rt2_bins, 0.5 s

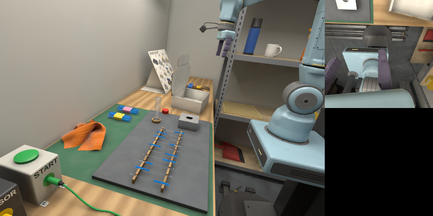R 411 -48 322, 7 4 -100, 23 -97 -2, 72. Base. Camera 457 776 364, 20 -90 -39, -96 -25 10

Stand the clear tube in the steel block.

0 170 147 113 149 121 161 0 128 128 128
